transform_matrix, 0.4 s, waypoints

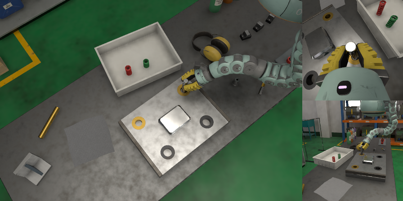R 254 -335 69, 24 -77 -59, -96 -30 -1, 18. Camera 785 -397 1159, -37 -7 -93, -13 99 -2
matrix: 0.167 -0.955 0.244 0.254 -0.562 -0.295 -0.773 -0.335 0.810 -0.008 -0.586 0.069; gripper: 0.018

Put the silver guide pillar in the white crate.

matrix: 0.178 -0.956 0.235 0.257 -0.609 -0.295 -0.737 -0.343 0.773 -0.012 -0.634 0.075; gripper: 0.006
